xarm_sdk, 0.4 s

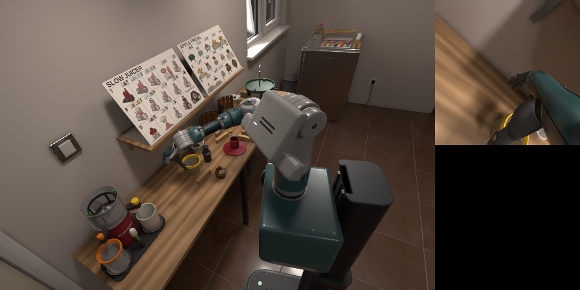R 564 -333 919, -1 -14 -99, 96 -27 3, 96, tips 15 -12 123, 24 105 124, 6 106 126, -10 40 66, -21 39 60. Base. Camera 89 354 1661, 26 -73 -63, -96 -24 -12
arm.set_servo_cartesian([564.4, -332.9, 918.7, 178.4, 7.8, 73.9])
arm.set_gripper_position(850)
arm.move_thumb(15.1, -12.2, 123.0)
arm.move_index(23.5, 105.4, 124.1)
arm.move_middle(6.2, 106.2, 125.5)
arm.move_ring(-9.6, 40.1, 66.2)
arm.move_little(-20.9, 39.2, 59.9)
base.move(0.0, 0.0, 0.0)

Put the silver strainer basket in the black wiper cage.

arm.set_servo_cartesian([534.6, -427.0, 889.8, 179.8, 2.1, 74.0])
arm.move_thumb(15.1, -11.9, 122.9)
arm.move_index(23.8, 104.8, 124.3)
arm.move_middle(6.4, 106.3, 125.8)
arm.move_ring(-9.7, 40.1, 65.8)
arm.move_little(-21.5, 39.3, 59.5)
